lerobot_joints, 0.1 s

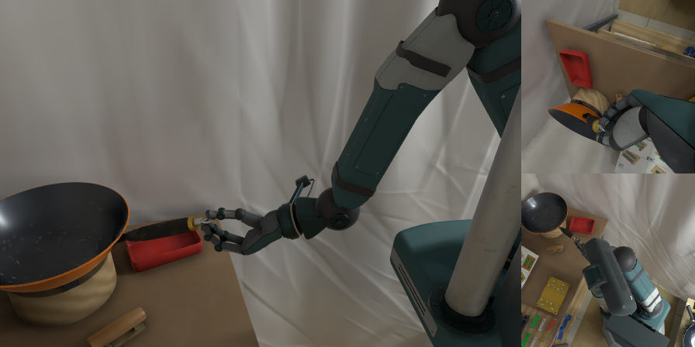R joints -81 26 136 -50 -171, 170 542 1000, 25 94 25, -9 28 -96, 11, tips 15 33 124, 24 59 125, 6 60 125. Torso joints 611. Base. Camera -425 505 1468, 85 -8 -52, -9 -100 1
{"j1.pos": -80.6, "j2.pos": 25.7, "j3.pos": 136.5, "j4.pos": -49.9, "j5.pos": -170.6, "grip.pos": 11, "thumb_x.pos": 15.0, "thumb_y.pos": 33.5, "thumb_z.pos": 124.3, "index_x.pos": 23.8, "index_y.pos": 58.9, "index_z.pos": 125.1, "middle_x.pos": 6.4, "middle_y.pos": 59.6, "middle_z.pos": 125.0, "t1.pos": 610.7, "forward.pos": 0.0, "left.pos": 0.0, "turn_left.pos": 0.0}

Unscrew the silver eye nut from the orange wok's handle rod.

{"j1.pos": -80.6, "j2.pos": 25.7, "j3.pos": 136.5, "j4.pos": -50.0, "j5.pos": -170.6, "grip.pos": 18, "thumb_x.pos": 15.0, "thumb_y.pos": 29.5, "thumb_z.pos": 124.3, "index_x.pos": 23.8, "index_y.pos": 63.9, "index_z.pos": 125.1, "middle_x.pos": 6.3, "middle_y.pos": 63.6, "middle_z.pos": 124.0, "t1.pos": 610.7, "forward.pos": 0.1, "left.pos": 0.0, "turn_left.pos": 0.0}
